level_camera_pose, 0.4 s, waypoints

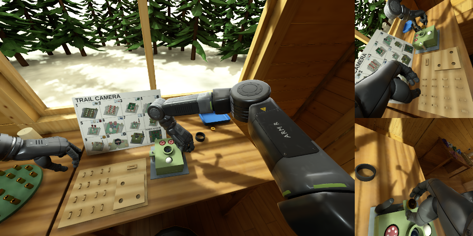R 31 478 351, 0 100 0, 90 0 -44, 34, tips 15 22 124, 24 71 126, 6 72 125, -10 40 66, -22 39 59. L -361 392 209, 0 100 0, -73 0 -68, 13, tips 15 -33 125, 24 -61 126, 7 -61 126, -10 -41 66, -22 -39 59. Base. Camera 564, 1 65 76, 100 -1 0
R508619338500600500590500456034t500500500i500500500m500500500r500500500l500500500 L410598302500600500427500432013t500500500i500500500m500500500r500500500l500500500 B500500500

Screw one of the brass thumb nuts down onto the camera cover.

R508619338500600500590500456025t500504501i500494500m500495500 L410598302499600500427499432012r500500499
